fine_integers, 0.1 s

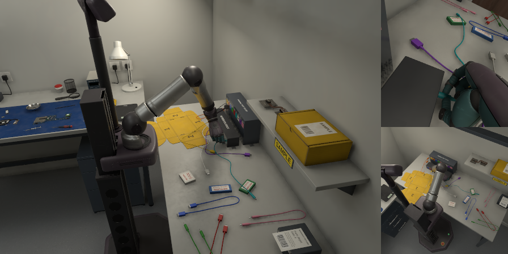R 532 132 870, 28 -3 -96, -8 -100 1, 0, tips 14 37 105, 19 55 108, 7 46 62, -10 43 56, -22 42 51. Base. Camera 152 -1165 1819, 13 84 -53, 98 -17 -4
53239,13228,86960,30926,-1199,4358,0,1350,3694,10529,1877,5512,10793,654,4558,6217,-1005,4294,5554,-2190,4218,5088,0,0,0

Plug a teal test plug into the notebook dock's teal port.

53022,13130,86963,30947,-1158,4370,0,1705,4743,9931,2077,4412,10143,655,4562,6211,-1018,4323,5536,-2151,4216,5087,7,5,1
